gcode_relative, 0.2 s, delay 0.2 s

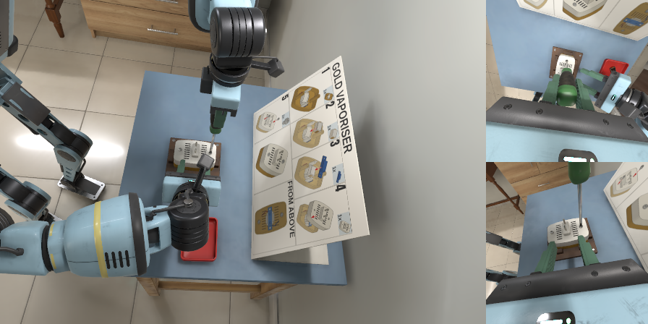R 569 47 94, -30 76 -58, 93 36 0, 42. L 584 119 219, 0 0 -100, 35 -94 0, 29. Camera 689 -266 758, -3 49 -87, 91 38 18

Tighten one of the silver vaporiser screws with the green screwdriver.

T2 G91 G1 X0.1 Y-0.5 Z0.0 A0.2 B-0.1 C-7.9 S0.4
